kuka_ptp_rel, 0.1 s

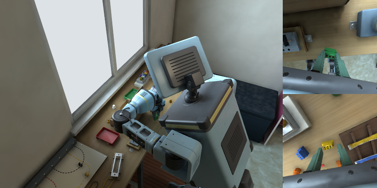R joints 112 50 -83 43 86 -86 1, 605 -561 836, 1 0 -100, -14 -99 0, 39. L joints 115 -2 -92 98 86 -89 87, 373 -97 853, -1 1 -100, -24 -97 0, 25. Torso joints 366. Base. Camera -113 770 1941, 43 -61 -67, -82 -57 -1

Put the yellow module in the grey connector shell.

R: PTP_REL {A1 0.11, A2 0.01, A3 0.01, A4 0.03, A5 -0.02, A6 -0.08, A7 0.01}
L: PTP_REL {A1 1.00, A2 0.61, A3 0.63, A4 0.73, A5 0.98, A6 -0.42, A7 -3.85}
L: GRIP(0.0)
